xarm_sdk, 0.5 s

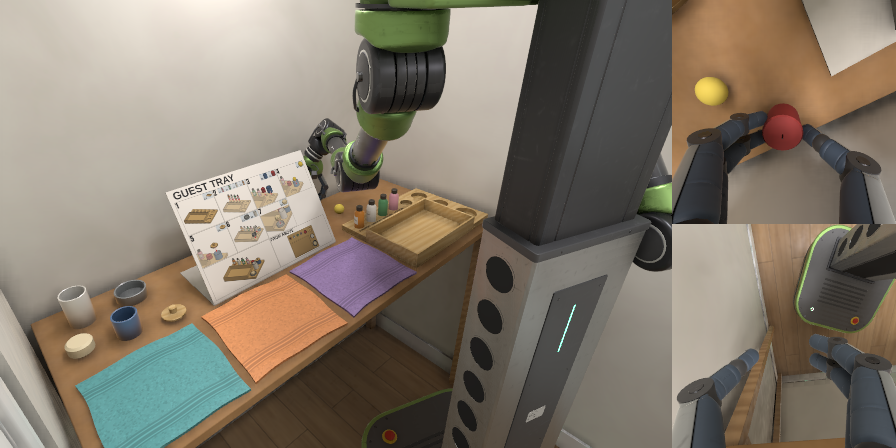R 168 -297 -13, 0 0 -100, -34 94 0, 55, tips 0 -37 146, 12 36 147, -12 36 147. L 694 181 58, 0 0 -100, 23 97 0, 34, tips 0 26 145, 12 -26 146, -12 -25 146. Base. Camera -519 574 677, 81 -32 -50, -38 -93 -2
right.set_servo_cartesian([167.8, -296.9, -12.8, 179.9, 0.0, -159.9])
right.set_gripper_position(372)
right.move_thumb(0.0, -36.7, 145.7)
right.move_index(11.5, 35.6, 146.6)
right.move_middle(-11.5, 35.6, 146.6)
left.set_servo_cartesian([694.3, 181.1, 58.3, -179.9, 0.1, 166.9])
left.set_gripper_position(231)
left.move_thumb(0.0, 25.8, 144.9)
left.move_index(11.5, -26.0, 146.1)
left.move_middle(-11.5, -25.0, 146.3)
base.move(0.0, 0.0, 0.0)

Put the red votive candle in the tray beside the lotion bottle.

right.set_servo_cartesian([167.9, -297.1, -12.8, 180.0, 0.0, -159.9])
right.move_thumb(0.0, -37.0, 145.7)
right.move_index(11.5, 35.6, 146.2)
right.move_middle(-11.5, 35.6, 146.2)
left.set_servo_cartesian([693.7, 143.8, 108.2, -179.9, 0.1, 161.4])
left.set_gripper_position(131)
left.move_thumb(0.0, 16.0, 142.3)
left.move_index(11.5, -18.1, 144.2)
left.move_middle(-11.5, -16.2, 144.3)
base.move(0.0, 0.1, 0.0)
